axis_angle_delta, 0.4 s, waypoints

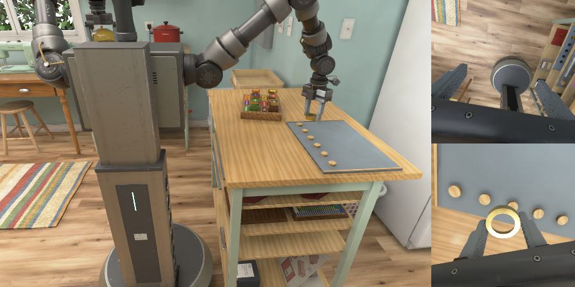R 116 -696 948, -1 0 -100, -86 -51 1, 50. L 536 236 1181, 0 0 -100, 0 -100 0, 110. Base. Camera -893 -234 1390, 87 -5 -49, -6 -100 1

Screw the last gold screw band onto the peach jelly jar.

right position: 10.1 3.9 0.8; rotation: 0.01 0.00 1.00 43.0; gripper: 3.8
left position: 0.0 0.0 0.0; rotation: -0.86 0.51 -0.05 0.1
base: 0.0 0.0 0.0
